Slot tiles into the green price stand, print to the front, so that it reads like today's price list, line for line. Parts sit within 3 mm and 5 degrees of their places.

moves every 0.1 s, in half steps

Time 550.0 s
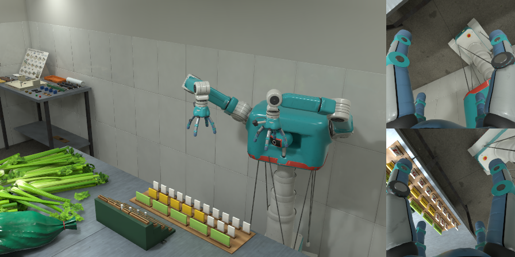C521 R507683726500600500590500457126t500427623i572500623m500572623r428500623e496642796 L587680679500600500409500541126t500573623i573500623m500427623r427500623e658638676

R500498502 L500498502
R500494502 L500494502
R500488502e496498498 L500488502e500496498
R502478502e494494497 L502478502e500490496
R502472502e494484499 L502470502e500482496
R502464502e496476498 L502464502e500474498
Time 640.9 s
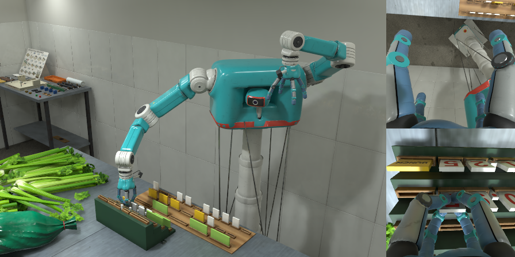C521 R423745655501600495511495401005t500492621i508500622m500511622r490500622e441663721 L588609627500600500401500485126t500573623i573500623m500427623r427500623e648575661

hold
hold
Rt500519486i468501471m500468473r530501475
Rt500507496i487500492m500487493r512500493
Rt500499500i501500500m500501500r499500500
Rt500498500i502500500m500502500r498500500
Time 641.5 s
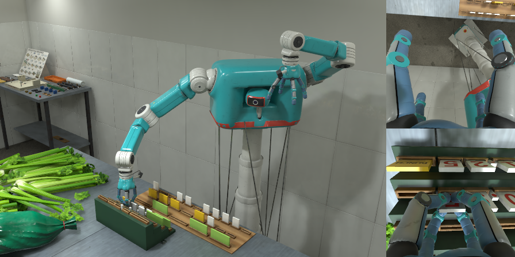C521 R423745655501600495511495401008t500490622i510500623m500512623r488500622e441663721 L588609627500600500401500485126t500573623i573500623m500427623r427500623e648575661

Rt500498500i503500500m500503500r497500500
hold
hold
hold
Rt500500499
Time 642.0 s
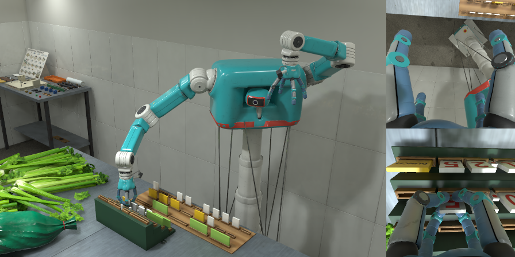C521 R423746655501600496511496401012t500489622i512500623m500515623r486500622e441663721 L588609627500600500401500485126t500573623i573500623m500427623r427500623e648575661

hold
Rm500500499
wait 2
R500476500t500489501i511500500m500509501r490500500
R500452502t500484501i513500500m500511501r486500500
R500432504502500500500t500488501r490500501
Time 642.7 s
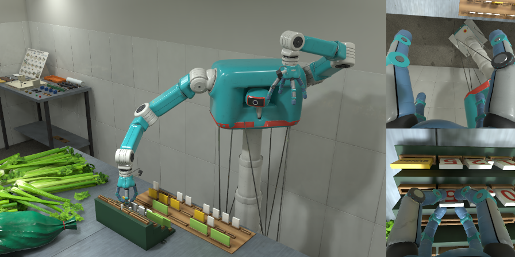C521 R423741655501600495511495401027t500479622i519500623m500520623r479500622e440661723 L588609626500600500401500485126t500573623i573500623m500427623r427500623e648575661

R503426510502502500500t500495501
R518444532502502500500
R533472559
R541502578502502500500
R544524586504502500500i501500500
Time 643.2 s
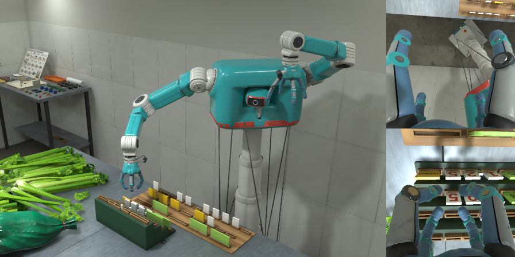C521 R429731666501600497510497401037t500474623i525500623m500525623r474500623e437654736 L588609627500600500401500485126t500573623i573500623m500427623r427500623e648575661

R546534587e528506571
R544534584502500502500
R541530578502502502500
R538526570
R530522555
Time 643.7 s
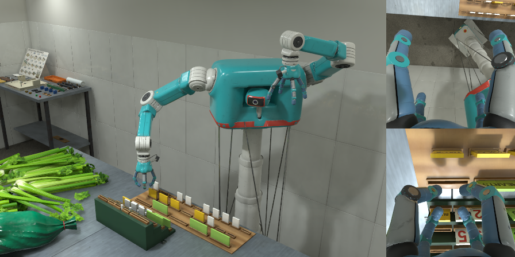C521 R440739688500600500508500400038t500474623i526500623m500525623r474500623e445654753 L588609627500600500401500485126t500573623i573500623m500427623r427500623e648575661

R523516542
R513508523
hold
hold
R498498500
hold
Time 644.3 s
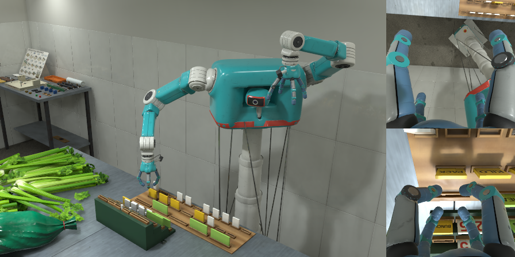C521 R443742693500600500509500400038t500474623i526500623m500525623r474500623e447654757 L588609627500600500401500485126t500573623i573500623m500427623r427500623e648575661

hold
R512524517t500504500i496500500m500496500r505500500
R524548529
R521550526t500504500i496500500m500496500r505500500
R510540513500498500500t500504500i496500500m500495500r505500500
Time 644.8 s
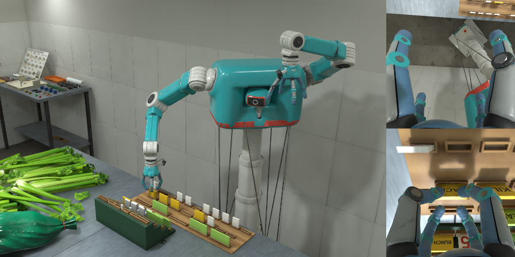C521 R447751698500600500509500400029t500479623i522500623m500522623r479500623e451658758 L588609627500600500401500485126t500573623i573500623m500427623r427500623e648575661

R502532504t500504500i496500500r505500500
R500524500t500504500i496500500m500495500r505500500
R500512500t500504500i495500500m500495500r505500500
Rt500504500m500495500r505500500
Rt500504500i495500500m500495500r505500500
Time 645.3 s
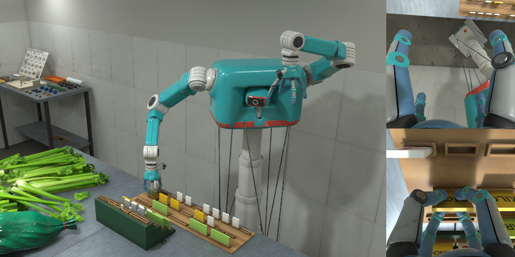C521 R447755698500600500510500400016t500485623i516500623m500515623r486500623e452660757 L588609627500600500401500485126t500573623i573500623m500427623r427500623e648575661

Rt500504500i495500500m500495500r506500500
Rt500504500i495500500m500495500r506500500
R500496500t500501500i495500500m500495500r504500500
R500482502t500501499i498500499m500498499r503500498
R498464500t500513492i481500488m500481487r520500486
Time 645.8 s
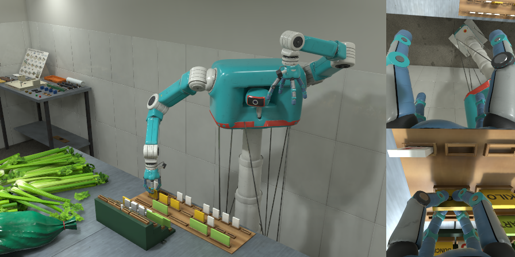C521 R447753698500600500509500400010t500487623i512500624m500511624r490500624e452660757 L588609627500600500401500485126t500573623i573500623m500427623r427500623e648575661

R487450489t500525483i467500473m500467472r534500471
R475444477498500500500t500530476i461500461m500462461r539500460
R453446457496500500500m500463463r538500461
R435454441t500527477
R425460430498500498500t500526478m500463462
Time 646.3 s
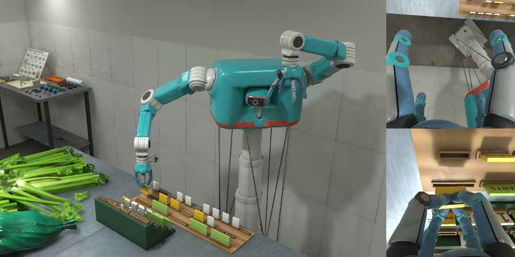C521 R436740687500600498509498400004t500491621i510500622m500509622r491500622e445653753 L588609627500600500401500485126t500573623i573500623m500427623r427500623e648575661

R425466428496500498500
R423472428
R424476430496498500500
R430484436496498500500
R441496446496500500500
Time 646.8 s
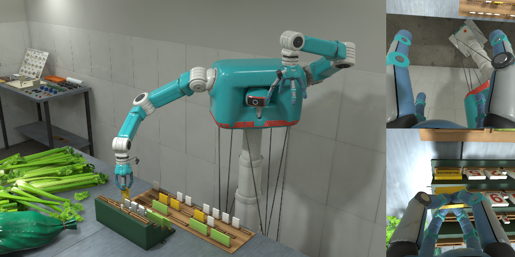C521 R416735669501600495510495401004t500491621i510500622m500509622r491500622e437653736 L588609627500600500401500485126t500573623i573500623m500427623r427500623e648575661

R462512464
R480522482
R491516495500500500500
R498506500
hold
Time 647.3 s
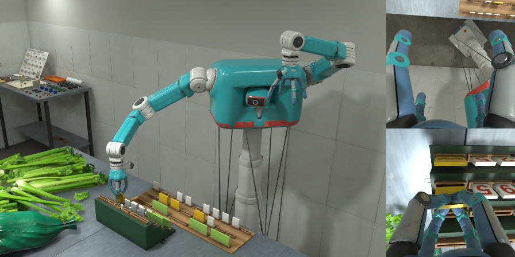C521 R412739665501600494510494401004t500491621i510500622m500509622r491500622e437656729 L588609627500600500401500485126t500573623i573500623m500427623r427500623e648575661

hold
R498500502496502496500t500525480m500462461
R496504502493504493500
R498508502495502494500
R500512500
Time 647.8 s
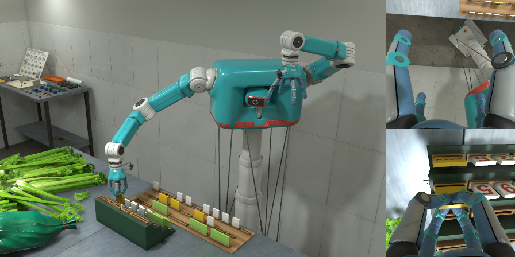C521 R411740665504600491508491401004t500491621i510500622m500509622r491500622e438657729 L588609627500600500401500485126t500573623i573500623m500427623r427500623e648575661

R500516500
R500518502
R500512502
hold
hold
hold
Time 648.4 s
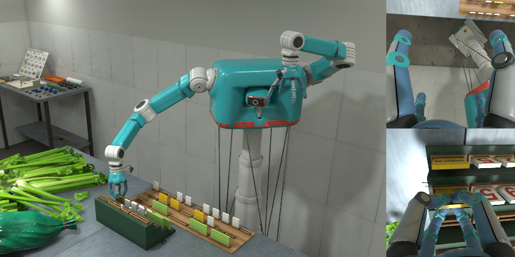C521 R411743665504599491508491401004t500491621i510500622m500509622r491500622e439659728 L588609627500600500401500485126t500573623i573500623m500427623r427500623e648575661

Rt500520486i469501473m500468473r532501473
Rt500507496i487500493m500487493r513500493
Rt500499500i501500500m500501500r499500500
Rt500498500i502500500m500502500r498500500
Rt500498500i503500500m500503500r498500500
Rr499500499
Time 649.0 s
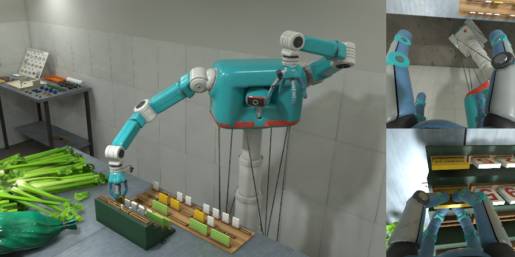C521 R411743665504600491508491401011t500488622i513500622m500512623r488500623e439659728 L588609627500600500401500485126t500573623i573500623m500427623r427500623e648575661

hold
Rt500500499
hold
Rm500500499
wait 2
R500478502t500490501i509500501m500510501r489500500
R502456502t500484501i512500501m500512501r484500500
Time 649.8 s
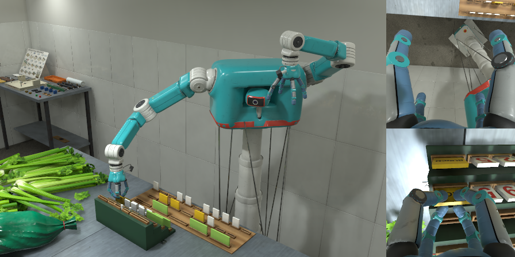C521 R411741665504600491508491401021t500482622i517500623m500517622r483500622e438658728 L588609627500600500401500485126t500573623i573500623m500427623r427500623e648575661

R506438501502500500500t500487501r487500500
R518434498504500502500t500495501r494500501
R548458496504500502500e496486519
R578488495504500502500
R592514495506500501500m500501500
